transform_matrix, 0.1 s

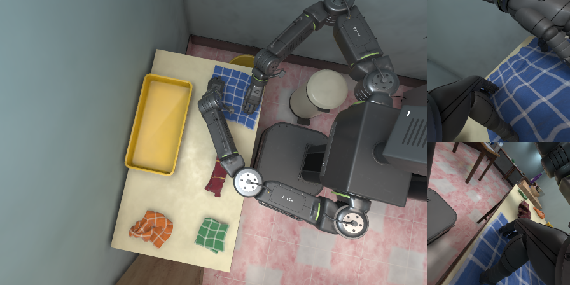R 409 -139 11, 7 2 -100, -6 100 2, 81, tips 13 -7 103, 18 89 104, 3 89 105, -11 89 102, -24 87 86. L 556 -138 11, 0 -2 -100, -6 100 -2, 81, tips 12 10 103, 18 -88 105, 3 -89 105, -11 -89 102, -23 -87 86. Base. Camera 499 146 995, 2 -7 -100, -96 -27 0
right matrix: -0.996 -0.056 0.074 0.409 -0.055 0.998 0.019 -0.139 -0.075 0.015 -0.997 0.011; gripper: 0.081; thumb: 0.013 -0.007 0.103; index: 0.018 0.089 0.104; middle: 0.003 0.089 0.105; ring: -0.011 0.089 0.102; little: -0.024 0.087 0.086
left matrix: -0.998 -0.057 -0.001 0.556 -0.057 0.998 -0.016 -0.138 0.001 -0.016 -1.000 0.011; gripper: 0.081; thumb: 0.012 0.010 0.103; index: 0.018 -0.088 0.105; middle: 0.003 -0.089 0.105; ring: -0.011 -0.089 0.102; little: -0.023 -0.087 0.086
base: 0.000 0.000 0.000

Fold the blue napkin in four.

right matrix: -0.996 -0.057 0.069 0.402 -0.056 0.998 0.016 -0.139 -0.069 0.012 -0.998 0.008; thumb: 0.015 -0.006 0.103; middle: 0.004 0.087 0.106; little: -0.023 0.087 0.086
left matrix: -0.999 -0.054 -0.006 0.555 -0.054 0.999 -0.004 -0.137 0.006 -0.004 -1.000 0.007; thumb: 0.013 0.010 0.104; middle: 0.003 -0.089 0.106
